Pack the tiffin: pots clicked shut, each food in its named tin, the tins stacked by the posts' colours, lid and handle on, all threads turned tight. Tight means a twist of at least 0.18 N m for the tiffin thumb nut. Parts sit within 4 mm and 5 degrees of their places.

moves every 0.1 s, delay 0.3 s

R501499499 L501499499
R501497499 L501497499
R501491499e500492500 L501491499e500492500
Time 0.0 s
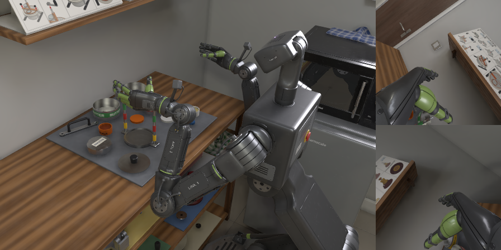C534 R528659635401487503503503600096t515488623i521606624m504606625r487607622l472604602e596737591 L464647533460488591592499540096t515512623i521394624m504394625r487393622l472396602e496722468

R501483500e501483499 L501483499e501484499
R501476500e500477500 L501476499e500477500
R501473499e497475504 L501472499e497474503
R501473499e497476504 L501474500e497475503
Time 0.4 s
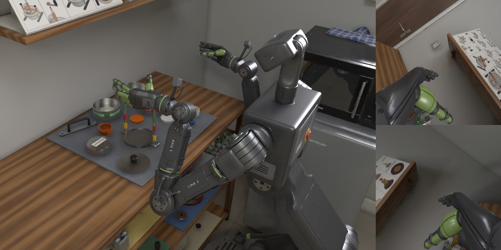C534 R528655635401487503503503600096t515488623i521606624m504606625r487607622l472604602e595733592 L464643533460488591592499540096t515512623i521394624m504394625r487393622l472396602e495718469

R501476499e498478501 L501477500e499478501
R501478499e500479500 L501478499e500480500
R501479499e501480499 L501479499e501480500
R501479499e501480499 L501479499e501480499
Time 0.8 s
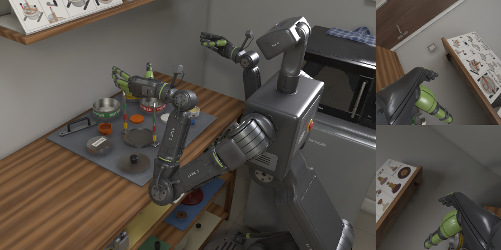C534 R527645635401487503503503600096t515488623i521606624m504606625r487607622l472604602e594723593 L463633533460488591592499540096t515512623i521394624m504394625r487393622l472396602e494708470

R501481499e502481497 L501481499e502481498
R501486499e505484494 L501486499e505486495
L501493499
hold
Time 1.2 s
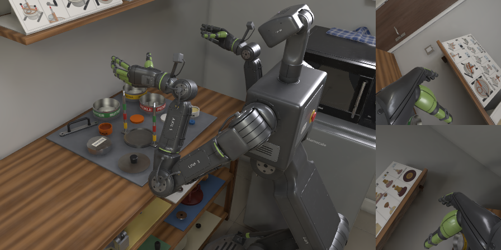C534 R527636635401487503502503600096t515488623i521606624m504606625r487607622l472604602e595714592 L463624533460488591592499540096t515512623i521394624m504394625r487393622l472396602e495699469

hold
hold
hold
hold
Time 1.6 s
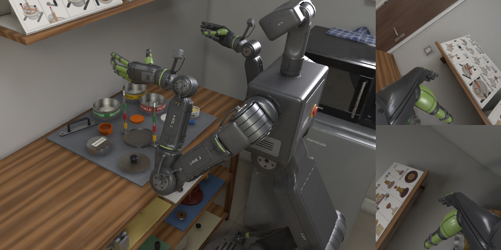C534 R528635635401487503503503600096t515488623i521606624m504606625r487607622l472604602e596712591 L463623533460488591592499540096t515512623i521394624m504394625r487393622l472396602e496697468

Li499500500m500507500r500502500
Li497500500m500533494r500520501l501508504
Li495500500m501555473r501552487l503537506
Li495500500m502551457r502562458l507561486
Lm502528460r502543447l506554460
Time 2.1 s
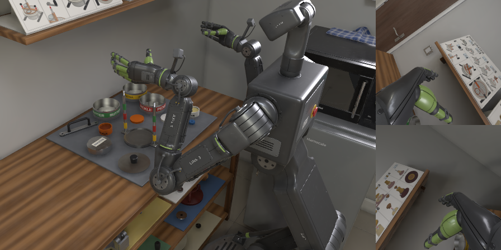C534 R527635635401487503503503600096t515488623i521606624m504606625r487607622l472604602e596712591 L463622533460488591592499540096t515512623i520394624m504405625r487399622l472397603e496697468

Lm501509478r502515460l505527455
Lm500502492r501502486l501504473
Lm500501495r500500498l500500491
Lm500500496r500500498
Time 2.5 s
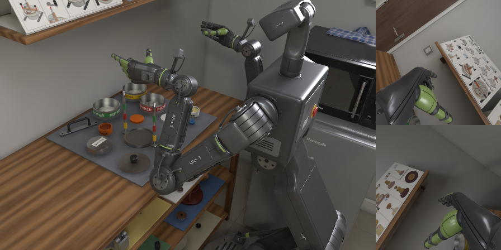C534 R528635635401487503503503600096t515488623i521606624m504606625r487607622l472604602e596712591 L463622533460488591592499540072t515512623i515395624m506456580r490460572l479462572e496697468

Lr500499497l500500498
L501499500t500497501i500506501l500499497
L503503508497502499500t500488502i500510502
L504508518493504498500t500489501i500510501r500500499
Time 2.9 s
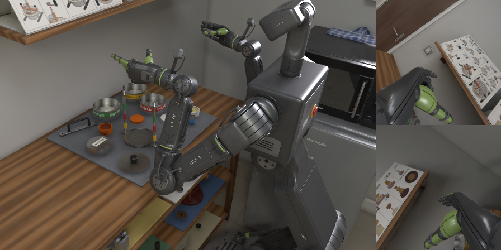C534 R527635635401487503503503600096t515488623i521606624m504606625r487607622l472604602e596712591 L463622533460488591592499540072t515512623i515395624m506456575r490460568l479462562e496697468

L506515528489505496500t500494500i500507500
L507521534486506495500t500498499i500504500e495493513
L509525537485507495500t500498500i500503500e496494512
L510527537484507496500i500501500e498495514
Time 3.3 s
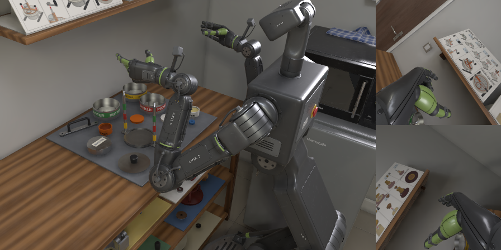C534 R527634635401487503503503600096t515488623i521606624m504606625r487607622l472604602e596712591 L465627541465498593594499535055t515501625i515406625m506456575r490460566l479461560e495696472

R501498499 L511529536484507496500e499497516
L512530536485507496500i500499500e500497516
L513531535485507497500
L514531534485507497500
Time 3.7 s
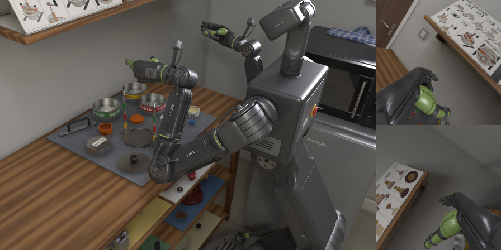C534 R527634635401487503503503600096t515488623i521606624m504606625r487607622l472604602e596712591 L469640557475522594597501526052t515500624i515408625m506456575r490460566l479461560e494694478

L514532533486507497500
L515533531487506498500e503499514
L515535529487506499500e496493508
L515536527487506498500e496492507
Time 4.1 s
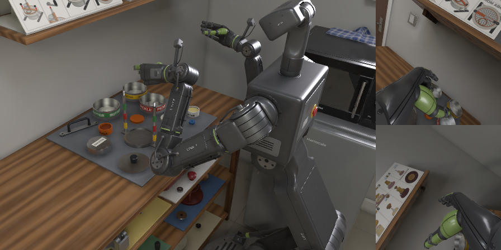C534 R528634635401487503503503600096t515488623i521606624m504606625r487607622l472604602e596712591 L476655573486543589599501515052t515499625i515408625m506456575r490460566l479461560e495693485

L514538525488506498500e502498509
L515540523489506499500e507503510
L515543520489505499500e509506509
L514543518490504500500e510507508
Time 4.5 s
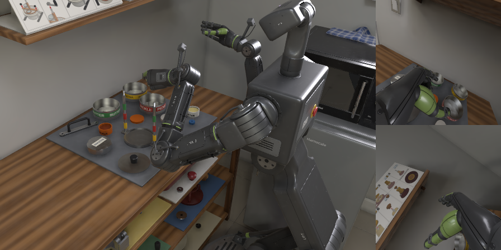C534 R528634635401487503503503600096t515488623i521606624m504606625r487607622l472604602e596712591 L482672585495560580600501506052t515499625i515408625m506456575r490460566l479461560e495691489

L511544514491504500500e510508504
L510546511492504499500e510509501
L508547507493503499500e510510499
L506547505494503500500e509511497
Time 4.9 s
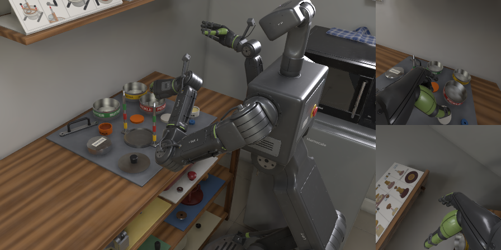C534 R528634635401487503503503600096t515488623i521606624m504606625r487607622l472604602e596712591 L488692593500572570600501499052t515499625i515408625m506456575r490460566l479461560e499695492

L503540502495502500500e508509496
L502532500497501500500e507507496
L501518499499501500500
hold
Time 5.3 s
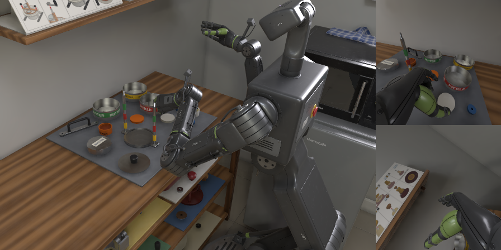C534 R528634635401487503503503600096t515488623i521606624m504606625r487607622l472604602e596712591 L491713596503578562600500495052t515499625i515408625m506456575r490460566l479461560e503699491

hold
L500498499
L500499499
L501506504
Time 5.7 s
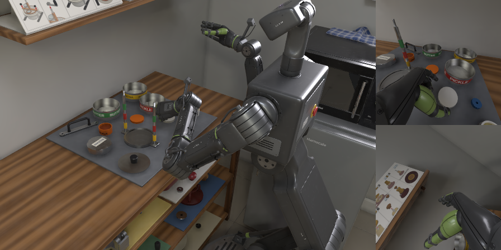C534 R528634635401487503503503600096t515488623i521606624m504606625r487607622l472604602e596712591 L491718596504579562600500494052t515499625i515408625m506456575r490460566l479461560e505700490

L503515510
L504519512
L503518511t500497500i500505500
L502513508500500501500t500489500i500513500
L501507505t500489500i500513500
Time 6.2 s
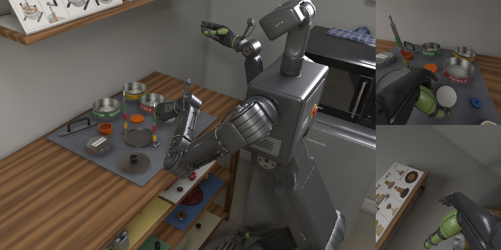C534 R528634635401487503503503600096t515488623i521606624m504606625r487607622l472604602e596712591 L492723600504579562600500494052t515499625i515408625m506456575r490460566l479461560e507701493

L501502502t500489500i500506500
Lt499500500
L499502499t499496500i500506500m500500498r500500498l500500498
Lm500500497r500500497
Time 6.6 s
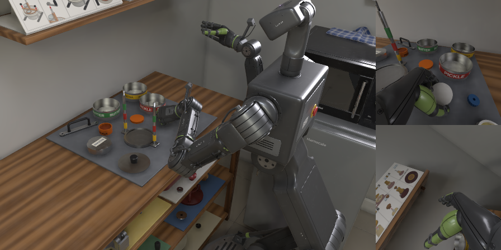C534 R528634635401487503503503600096t515488623i521606624m504606625r487607622l472604602e596712591 L493727602503579562600500494041t516493624i515418625m506456575r490460566l479461560e509702495

Lt499494500m500500497r500500497l501500497
Lm500500497r500500497
Lm500500497r500500497l501500498
L501499499m500500497l500500498
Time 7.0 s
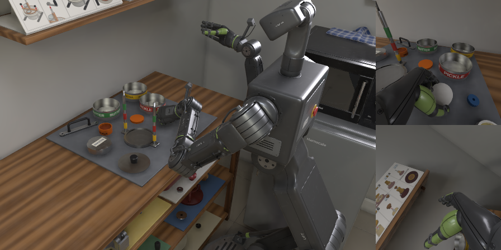C534 R528634635401487503502503600096t515488623i521606624m504606625r487607622l472604602e596712591 L492727602503579562600500494042t516494624i515419625m506456572r490460563l479461558e509701495

L500495499
L500489499t500493500i501506500m500500497r500499498l500499498e495496502
L500483499
L500480498
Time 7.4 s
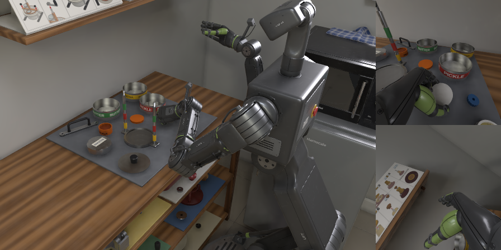C534 R528634635401487503503503600096t515488623i521606624m504606625r487607622l472604602e596712591 L493726603503579561600500494041t515493624i515419625m506456569r490460561l479460555e509701495

L500479498
L501485499
hold
hold
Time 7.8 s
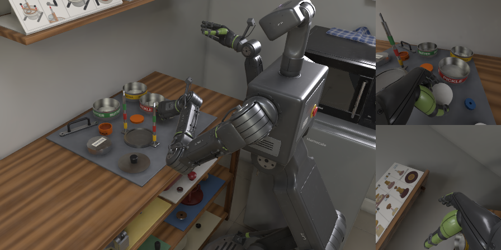C534 R528634635401487503503503600096t515488623i521606624m504606625r487607622l472604602e596712591 L492719603503579561600501494041t515493624i516419626m506456566r490459559l479459554e507699497

hold
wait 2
L500498497
hold
hold
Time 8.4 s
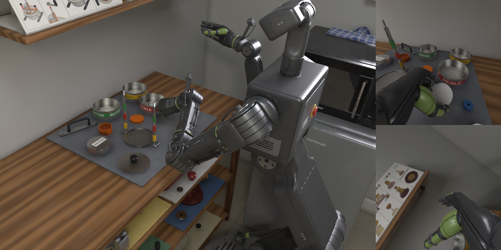C534 R528634635401487503503503600096t515488623i521606624m504606625r487607622l472604602e596712591 L493718603503579561600501494041t515493624i516419626m506456566r490459559l479459554e507699497

hold
L509492498500504500500
L518486498500508500500
L526487502500512500500t502493500i500506499r499499499e495496499
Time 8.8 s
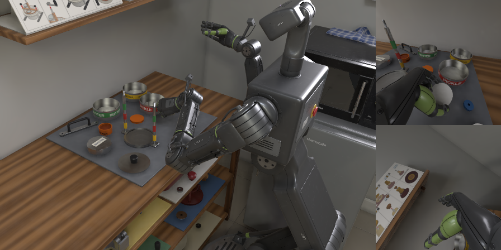C534 R528634635401487503503503600096t515488623i521606624m504606625r487607622l472604602e596712591 L492717602503579561600500494041t515493624i516419626m506456566r490459559l479459554e507699497

L531491506500515499500
L532494511500516499500
L531496514501517500500
L528497516501517500500
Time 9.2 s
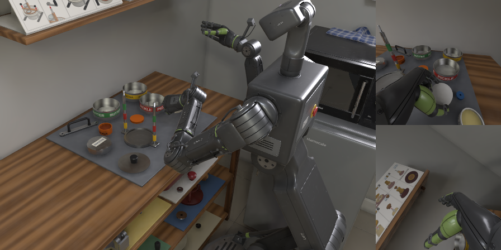C534 R528634635401487503503503600096t515488623i521606624m504606625r487607622l472604602e596712591 L503713603514579560598500478041t516493624i515419625m506456566r490459559l479459554e505698496

L525499517500516500500
L520501516500514499500e499492511
L515503513501511499500t499494500i500506500e498493508
L508502506501506500500e499497504
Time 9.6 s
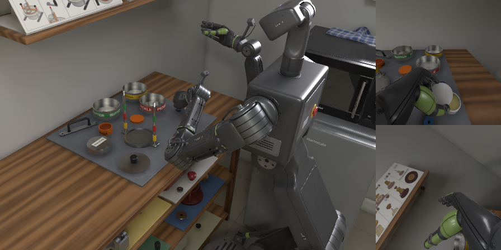C534 R528634635401487503503503600096t515488623i521606624m504606625r487607622l472604602e596712591 L516712610528579555589500454041t517493624i515419625m506456566r490458559l479459554e506696500

L503500501
hold
hold
L499504498
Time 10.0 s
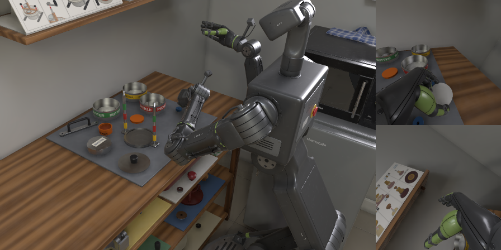C534 R528634635401487503503503600096t515488623i521606624m504606625r487607622l472604602e596712591 L520714614534578552584500445041t516493624i515419625m506456566r490458559l479459554e506695502

L499509498500500499500
L499511499
L500509499
L500507499
L500505499
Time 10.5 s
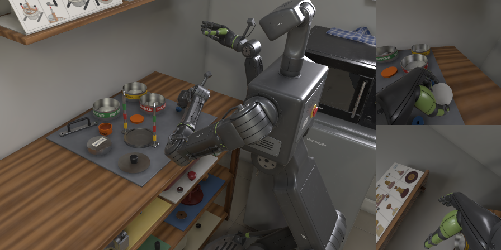C534 R528634635401487503503503600096t515488623i521606624m504606625r487607622l472604602e596712591 L520716614535578552584499445041t516493624i515419625m506456566r490458559l479459554e506696502

L500504498
L501503498t500495500i501505500
L500502499t500498500i500502500
Lt500501500i500499500
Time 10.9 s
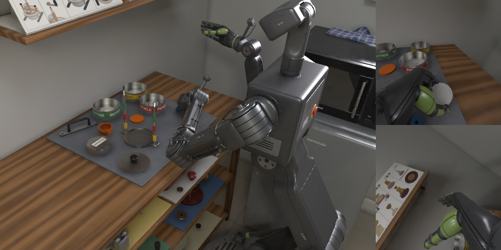C534 R528634635401487503503503600096t515488623i521606624m504606625r487607622l472604602e596712591 L520720614535578552584499445041t516493624i515419625m506456566r490458559l479459554e507697501

Lt500503500i500497500
Lt500503500i500497500
hold
Lt500499500i500496500m500500503r500500502l500500502
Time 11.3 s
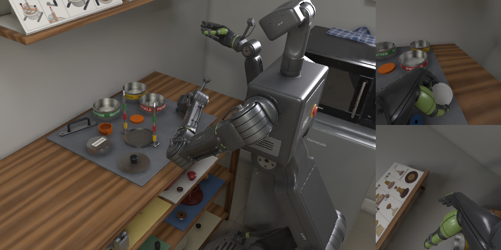C534 R528634635401487503503503600096t515488623i521606624m504606625r487607622l472604602e596712591 L520721614535578552584499446042t516494624i515417625m506456566r490458559l479459554e507697501

Li500497500m500500505r500502503l500502503
Lt499498500m500500506r501502504
Lm500500505r500502503l501501503
Lr500500502
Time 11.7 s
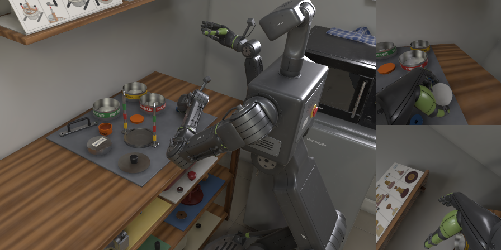C534 R528634635401487503503503600096t515488623i521606624m504606625r487607622l472604602e596712591 L520721614535578552584499446046t516495624i515413625m506456569r490459560l478460555e507697501

L500498498r500500502
L500495498l500500502
L500491499r500500502
L500489499
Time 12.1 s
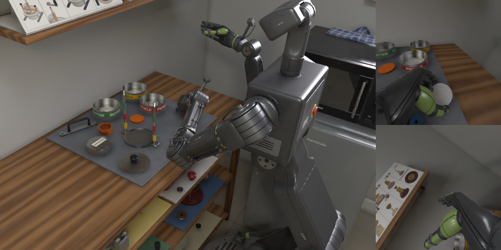C534 R528634635401487503503503600096t515488623i521606624m504606625r487607622l472604602e596712591 L520720614535578552584499445045t515494624i515412625m506456574r490461564l479461558e507697501

L501489499t500494500i500506500r500499501
L501492499498502502500t500488500i500512500
L501496499495504505500i500512500
L501498500493505506500t500497500i500503500
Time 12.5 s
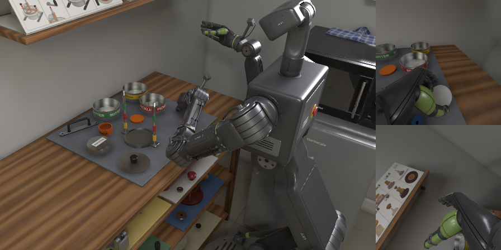C534 R528634635401487503503503600096t515488623i521606624m504606625r487607622l472604602e596712591 L520717614535578552584499446043t515493624i515413625m506456574r490460566l479461560e507696502

L502498500493505505500t501486498i502514498m500500498r500500498l500500498
L501498500493505505500t500498500i500502500m500500501r499500500l501500500e494486510
L501498499493505505500t500501500i500501500m500500501r500500501e491481510
L502497499494505506500t500504501l500500501e489477511
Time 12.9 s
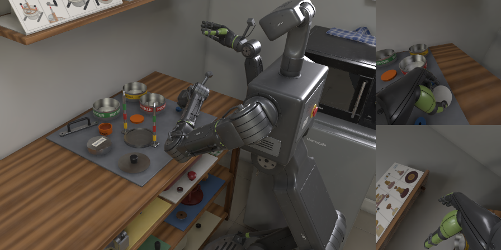C534 R528634635401487503503503600096t515488623i521606624m504606625r487607622l472604602e596712591 L520716614532585543580500440027t515482624i515425625m506456573r490460565l479461560e505692505

L502498499494504506500t500501500e489476511
L501498500493504505500e491476512
L501498500493504505500e493477512
L501501499496503503500e495484507
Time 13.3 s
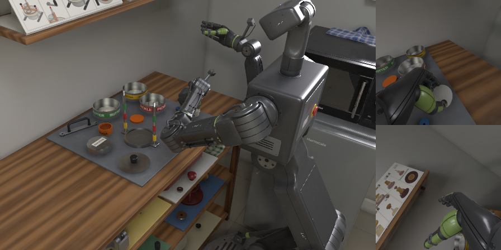C534 R528634635401487503503503600096t515488623i521606624m504606625r487607622l472604602e596712591 L521716614527591532576501435025t515482624i515426625m506456574r490460566l479461560e501683510

L501504499e497492502
L500506498e498495501
L500507498e498496501
L500507499e499497501
